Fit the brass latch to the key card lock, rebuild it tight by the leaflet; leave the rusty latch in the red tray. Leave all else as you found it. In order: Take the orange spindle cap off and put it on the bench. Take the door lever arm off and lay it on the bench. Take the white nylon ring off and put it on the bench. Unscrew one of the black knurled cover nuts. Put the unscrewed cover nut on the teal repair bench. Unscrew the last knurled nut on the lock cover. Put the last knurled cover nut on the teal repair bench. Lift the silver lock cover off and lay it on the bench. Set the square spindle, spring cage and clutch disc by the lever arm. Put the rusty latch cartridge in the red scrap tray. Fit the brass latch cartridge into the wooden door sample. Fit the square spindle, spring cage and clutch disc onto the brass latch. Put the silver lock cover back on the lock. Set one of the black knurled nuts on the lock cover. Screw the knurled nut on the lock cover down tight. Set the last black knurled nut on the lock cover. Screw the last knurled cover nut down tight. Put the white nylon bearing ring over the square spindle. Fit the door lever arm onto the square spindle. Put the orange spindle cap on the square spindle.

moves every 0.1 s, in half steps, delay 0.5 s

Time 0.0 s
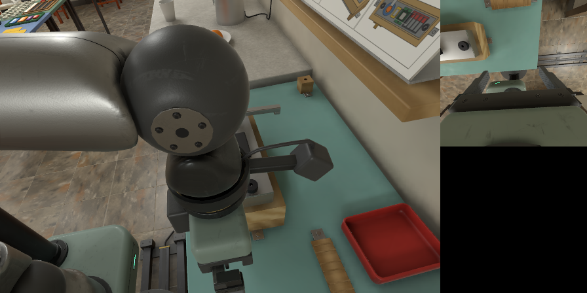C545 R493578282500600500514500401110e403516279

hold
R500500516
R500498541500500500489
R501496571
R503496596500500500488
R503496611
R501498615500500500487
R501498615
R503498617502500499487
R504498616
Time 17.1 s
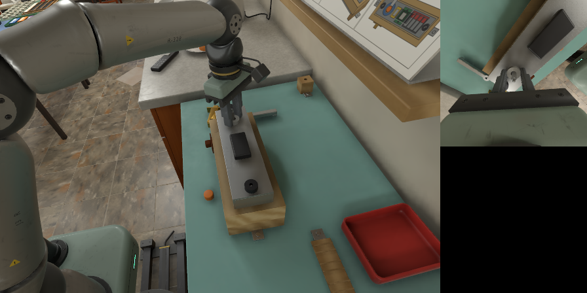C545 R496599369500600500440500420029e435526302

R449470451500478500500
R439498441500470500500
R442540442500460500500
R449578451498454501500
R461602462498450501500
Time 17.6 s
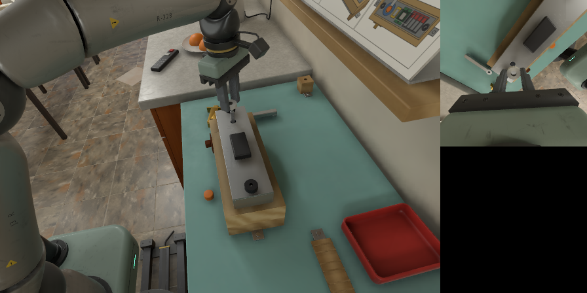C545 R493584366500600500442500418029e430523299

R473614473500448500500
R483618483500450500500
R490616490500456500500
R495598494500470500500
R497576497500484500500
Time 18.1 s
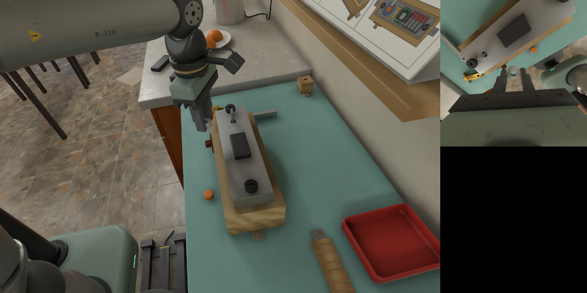C545 R478594352500600500474500403029e415518289

R500548500
R500526500
R500510500
R500504500500500500514
hold
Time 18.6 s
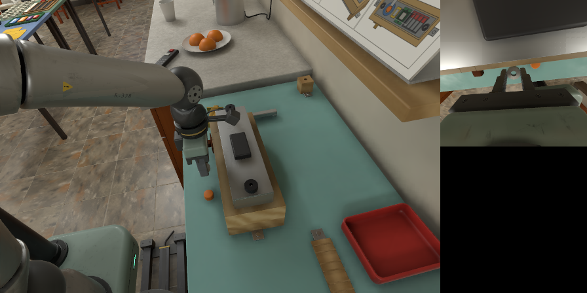C545 R475623348500600500512500401029e422520292

hold
hold
hold
hold
R500488500
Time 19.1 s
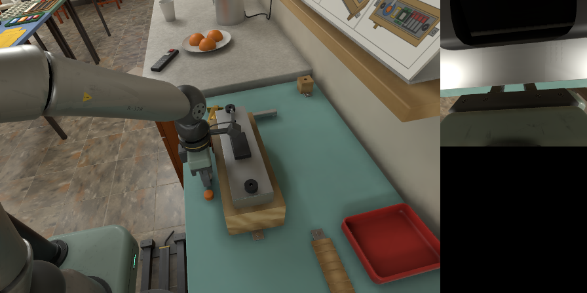C545 R475629348500600500514500401043e424520293

R500472500500502500500
R500444500500516500500
R501416502500532500497
R502396506500556500500
R505390509500580500500
R507390512500592500500
R511394517500598500500
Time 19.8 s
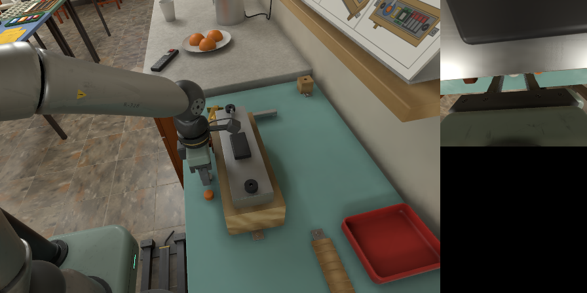C545 R475622348500600500509500400043e421519291

R516400526500600500500
R521408532500600500496
R528424544500596500500
R537444558500592500500
R546478569500586503500
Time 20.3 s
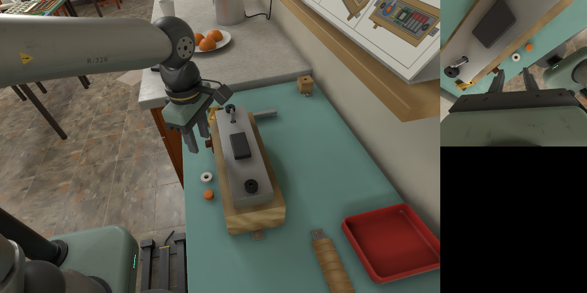C545 R476595351500600500447501415040e414518288

R548514574500582500497
R547550573500578500500
R540570565500572500500e553534552
R528570544500546500500e538526534
R513554523502520499500
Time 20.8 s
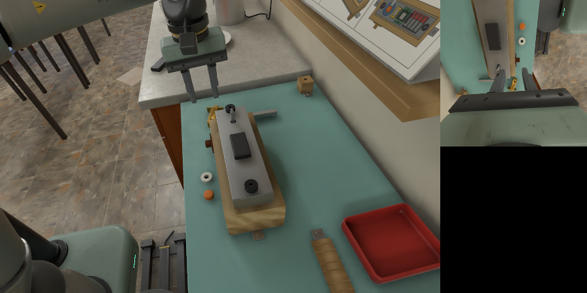C545 R484574362500600500401500489036e421520294

R505528509
hold
hold
hold
R498518501
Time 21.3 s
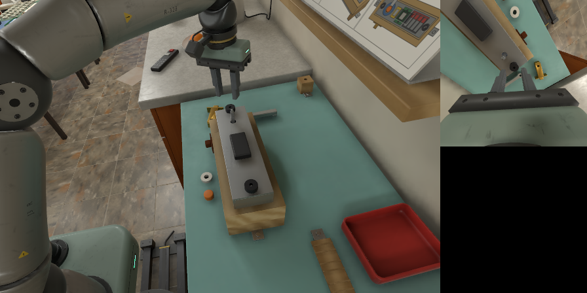C545 R494589378500600500412500547033e436528309

R497536500
R499540498
R500532500
R500520500
R500510500
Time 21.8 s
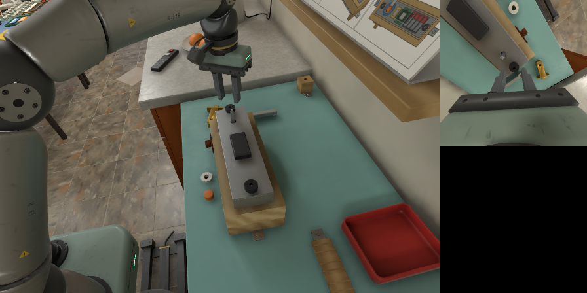C545 R494592378500600500412500547033e436529309

hold
hold
R500500500500500500481
hold
hold
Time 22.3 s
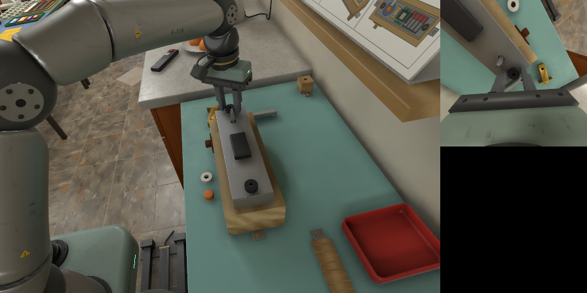C545 R494599378500600500412500547033e437529309

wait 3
R501500502500450500500
R501500502500402500500
R501500502500384500500
R501500502500384500500
R500500500500382500500
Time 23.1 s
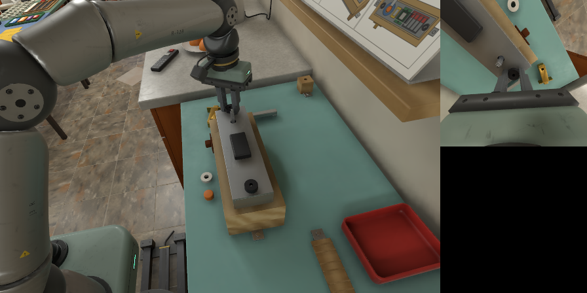C545 R494599378500600500412500547023e437529309

R498500501500382500500
R498500501500384500500e520504484
R498500501500384500500
R498500501500384500500
R497500500500384500500
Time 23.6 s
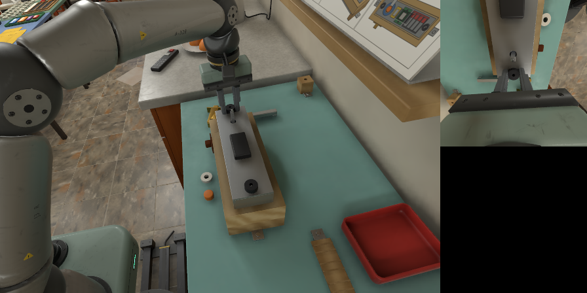C545 R494599378500600500405500469023e439529307

R499500498500382500500
R499500498500382500500
R499500498500384500500e526510484
R499500498498384501500
R499500498498384501500
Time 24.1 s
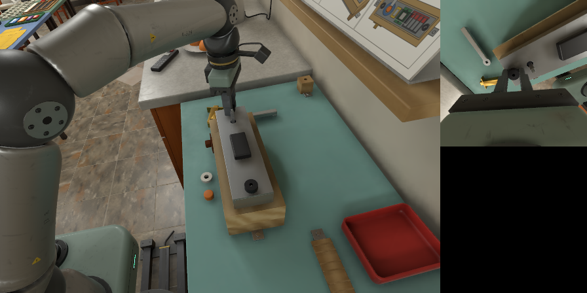C545 R494599378500600500485500401023e444530304

R499500498500384500500
R500500497500384500500
R500500497498384501500e531518485
R500500497498384501500
R500500497500384500500
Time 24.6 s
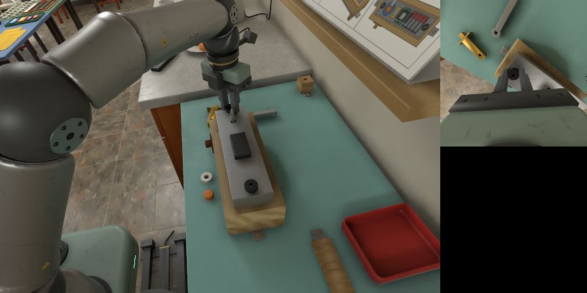C545 R494599379500600500588500453023e451533299

R502500499500384500500
R502500499500384500500e534526488
R502500499500384500500
R502500499500384500500
R502500499500384500500
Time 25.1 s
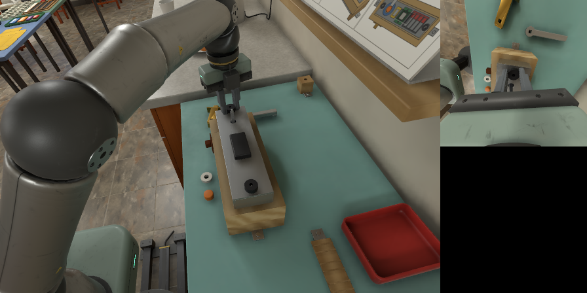C545 R494599379500600500588500548023e457537296

R503500500500392500500e533530493
R503500500500432500500
hold
hold
hold
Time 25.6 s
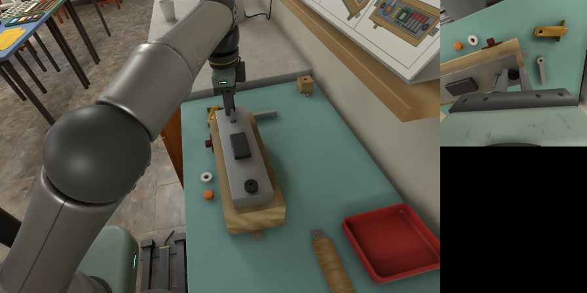C545 R494599378500600500496500600023e465543293

R503500500500500500510
R503500500500500500509
hold
hold
R498500501500528500500
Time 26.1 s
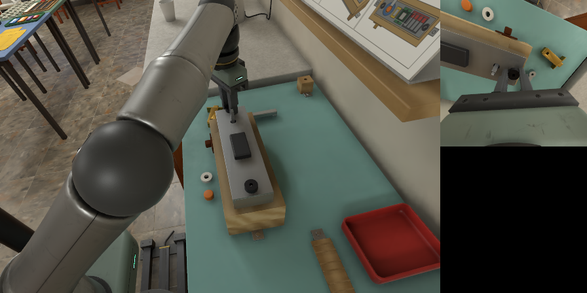C545 R494599378500600500447500585023e470547292

R497500500500574500500
R499500498500606500500
R500500500500616500500e471474508
R500500500500616500500
R500500500500616500500
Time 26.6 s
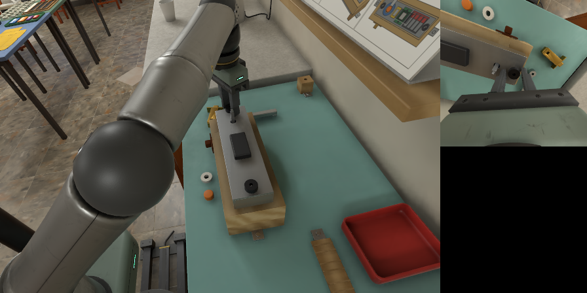C545 R494599378500600500449500586032e469546292

R498498501500616500500
R500500500500616500500e473482512
R500500500500616500500
R500500500500616500500
R498498501500616500500
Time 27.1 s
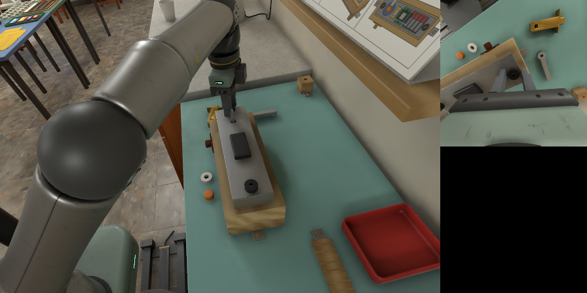C545 R494599378500600500535500594032e462540294

R500500500500616500500
R502500499500616500500
R500500500500616500500e482492512
R500500500500616500500
R500500500500616500500
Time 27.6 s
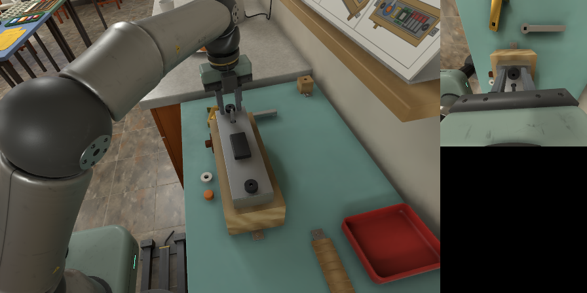C545 R494599379500600500599500511032e454535297

R500498500500616500500
R500500500500618500500
R500500500500616500500
R498500501500616500500
R500500500500616500500e488496507
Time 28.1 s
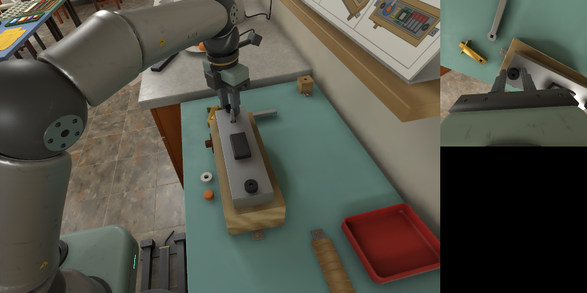C545 R494599378500600500554500416032e447532301

R500500500500616500500
R502500499500616500500
R500500500500616500500
R500500500502616499500
R500500500500616500500
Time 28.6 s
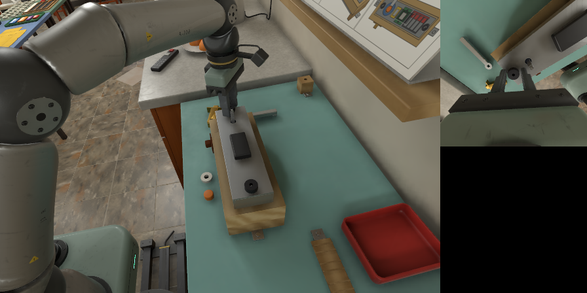C545 R494599378500600500449500414032e442530305

R498500501500590500500
R500500500499544498500
hold
R500500500500500500500
hold
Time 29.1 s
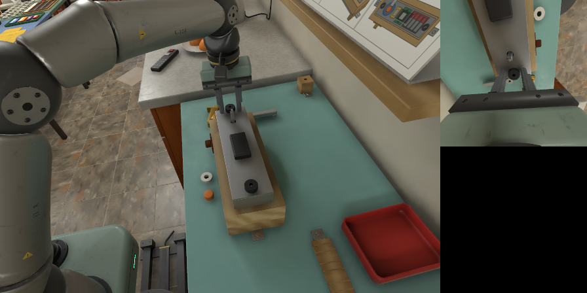C545 R494599378500600500402500518032e437529309

R500500500500500500482
hold
hold
hold
R500500500500472500500
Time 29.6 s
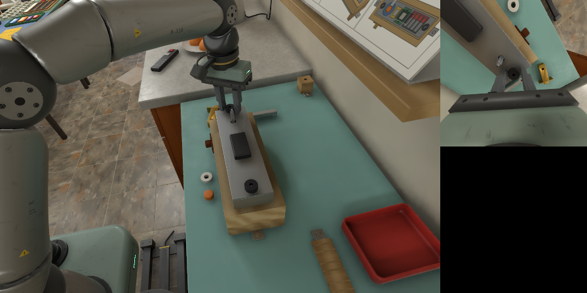C545 R494599378500600500412500547032e436529310

R500500500500426500500
R500500500500394500500e517504486
R500500500500384500500
R500500500500384500500
R500500500500384500500
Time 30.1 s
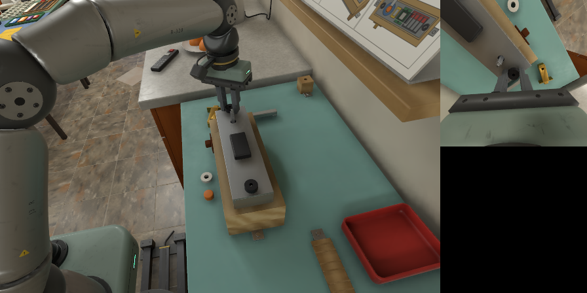C545 R494599378500600500408500540024e437529309

R500500500500384500500
R500500500500384500500
R500500500500384500500
R500500500500384500500e524506485
R500500500500382500500
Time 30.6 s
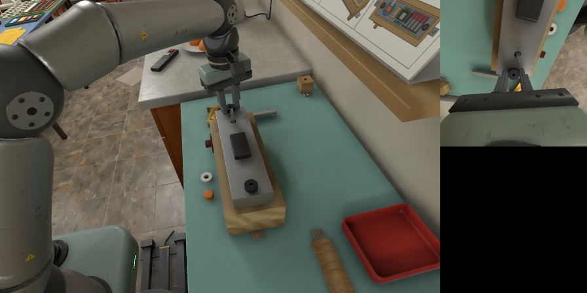C545 R494599378500600500414500448024e440529306

R500500500500382500500
R500500500500384500500
R500500500500384500500
R500500500500384500500
R500500500500384500500e529514484
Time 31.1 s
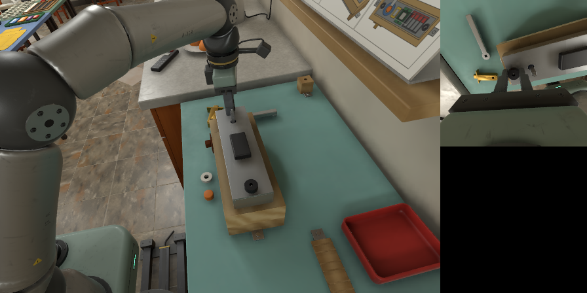C545 R494599378500600500508500400024e444531303

R500500500500384500500
R500500500500384500500
R500500500500384500500
R500500500500384500500
R500500500500384500500e534522485
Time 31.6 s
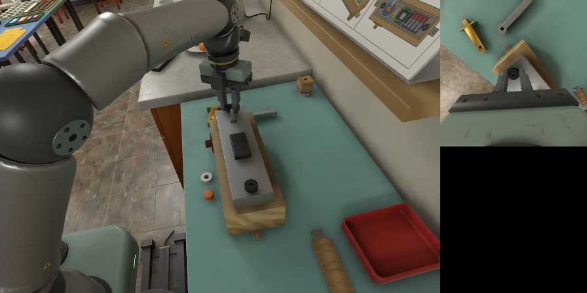C545 R494599379500600500596500473024e452534299

R502500499500382500500
R502500499500382500500
R500500500500384500500
R500500500500384500500
R500500500500384500500e535532489
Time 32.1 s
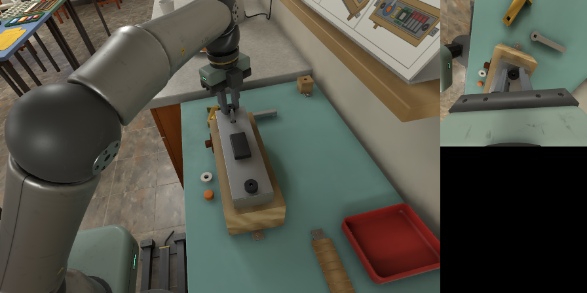C545 R494599379500600500575500566024e457537296

R502500499500410500500
R502500499500458500500
R500500500500490500500
hold
hold
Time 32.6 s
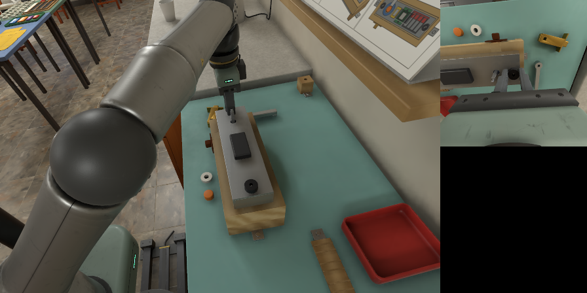C545 R494599378500600500474500597024e466543293

R500500500500500500510
R500500500500500500508
hold
hold
R500502500500528500500
R500502500500574500500
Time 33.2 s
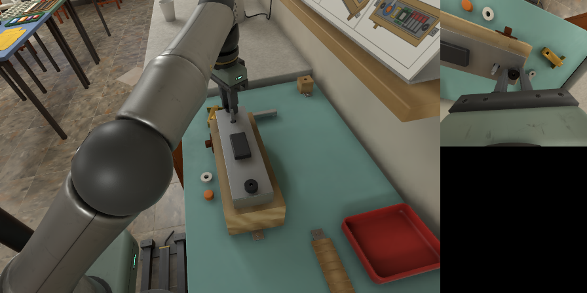C545 R494599378500600500447500585024e469547292

R500500500500606500500
R500498500500616500500
R500498500500616500500e472478510
R500500500500616500500
R500500500500616500500
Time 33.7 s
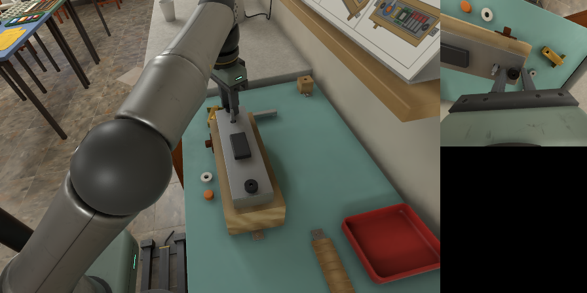C545 R494599378500600500454500589032e469546292

R500498500500616500500
R500500500500616500500
R500500500500616500500e476486512
R500500500500616500500
R500500500500616500500
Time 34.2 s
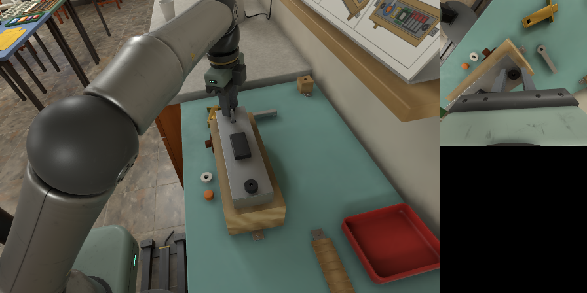C545 R494599378500600500555500584032e460539294

R498500501500616500500
R500500500500616500500
R500500500500616500500
R500500500500616500500e483492511
R500500500500616500500
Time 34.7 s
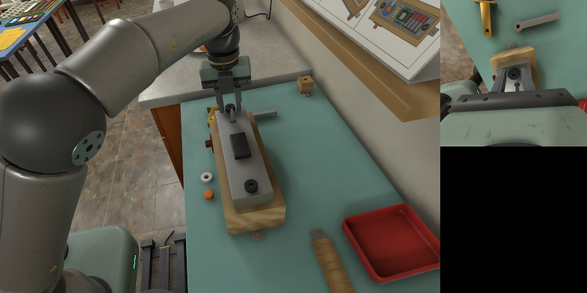C545 R494599378500600500597500477032e451533299

R502500499500616500500
R498500501500616500500
R500500500500616500500
R500500500500616500500
R500500500500618500500
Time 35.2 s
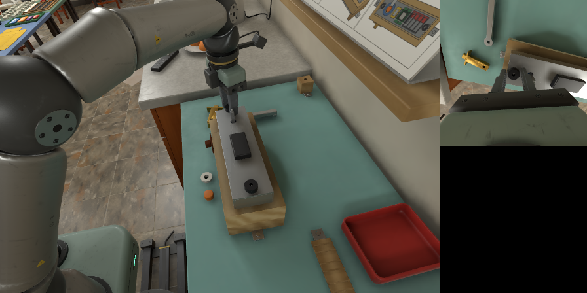C545 R494599379500600500524500403032e445531303

R500500500500616500500e488498507
R500498500500616500500
R500498500500616500500
R500500500499616498500
R500500500500590500500
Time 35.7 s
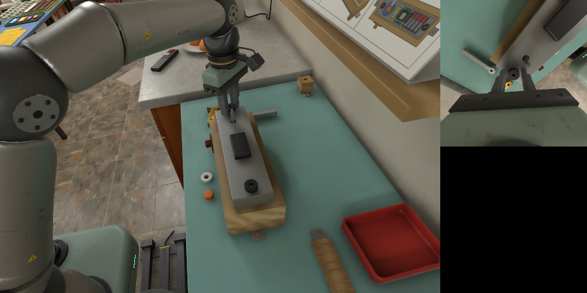C545 R494599378500600500431500428032e441530306

R500500500500542500500
R500500500500510500500
hold
hold
R500500500500500500482
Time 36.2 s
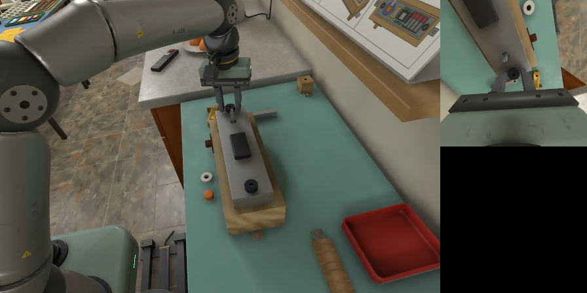C545 R494599378500600500407500537032e437529309

hold
hold
hold
R500500500500474500500
R500500500500426500500
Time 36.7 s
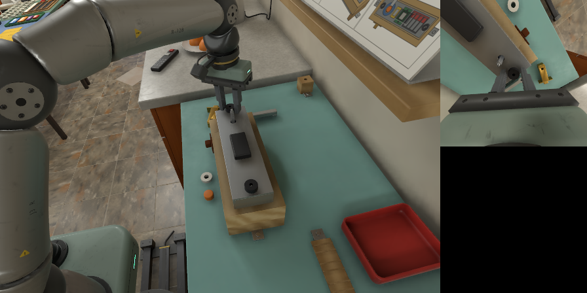C545 R494599378500600500412500547022e437529310

R500500500500394500500
R500500500500384500500e517502483
R500500500500384500500
R500500500500384500500
R500500500500384500500
R500500500500384500500
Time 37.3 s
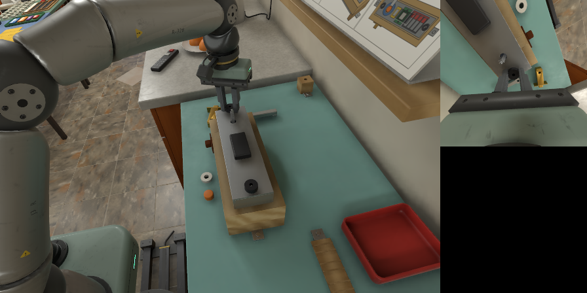C545 R494599378500600500403500523022e437529309

R500500500500384500500
R500500500500384500500
R500500500500382500500e523508484
R500500500500382500500
R500500500500384500500
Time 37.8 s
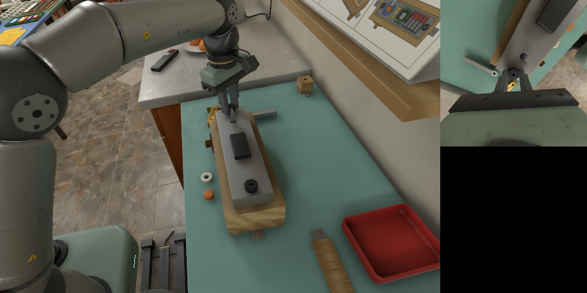C545 R494599378500600500436500423022e441530305

R500500500500384500500
R500500500500384500500
R500500500500384500500
R500500500500384500500e531516485
R500500500500384500500
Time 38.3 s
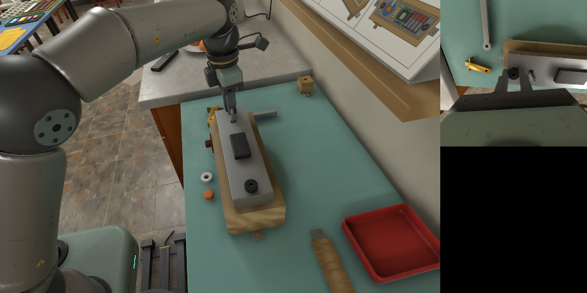C545 R494599378500600500540500408022e447531302

R500500500500384500500
R500500500500384500500
R500500500500384500500
R500500500500382500500e534522488
R500500500500384500500
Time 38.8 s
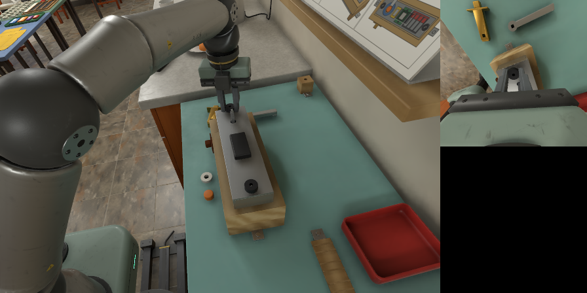C545 R494598378500600500600500495022e453534298

R500500500500384500500
R500500500500384500500
R500500500500384500500e534532491
R500500500500410500500
R500500500500456500500
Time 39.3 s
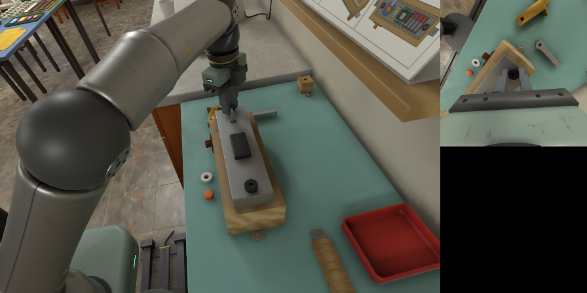C545 R494598378500600500549500587022e461539294

hold
hold
R500502500500502500510
hold
hold
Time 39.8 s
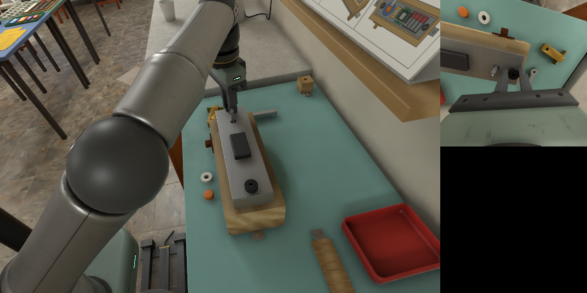C545 R494598378500600500451500587022e469546292

hold
R500500500500508500500
R500500500500548500500
R500498500500592500500
R497498500500612500500e471474508
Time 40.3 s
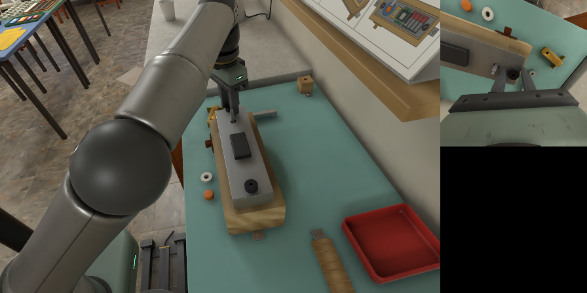C545 R494599379500600500447500585032e469546292

R500500500500616500500
R502500499500616500500
R500498500500616500500
R500500500500616500500
R500500500500616500500e476484512
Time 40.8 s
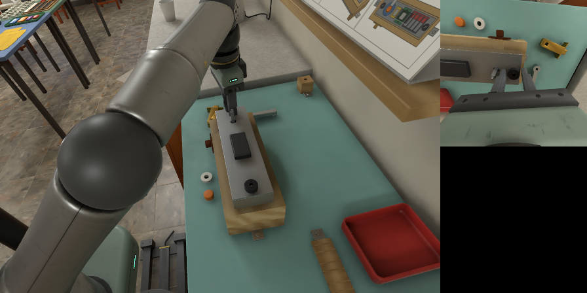C545 R494599378500600500481500598032e466544292

R500500500500616500500
R500500500500616500500
R498500501500616500500
R500500500500616500500
R500500500500616500500
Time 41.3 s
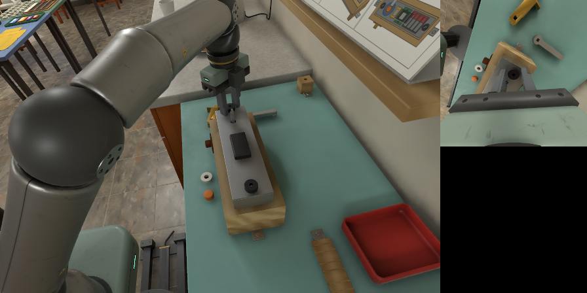C545 R494599378500600500585500552032e456536296

R500498500500616500500
R500500500500618500500e485492510
R500500500500616500500
R500500500500616500500
R500500500500616500500
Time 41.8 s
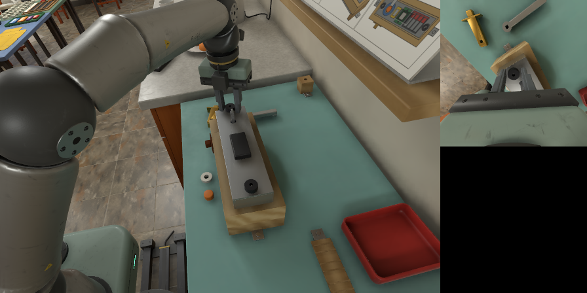C545 R494599378500600500590500457032e450533300

R500500500500616500500
R500500500500616500500
R500500500500616500500
R502500499502616499500
R500500500502616499500
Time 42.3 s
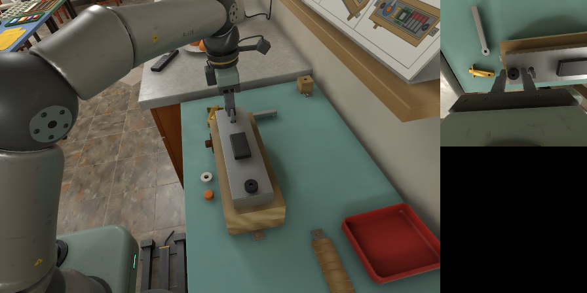C545 R494599378500600500501500400032e444531303

R500500500500616500500e491500508
R500500500500616500500
R500500500500608500500
R498498501500568500500
R500500500500524500500
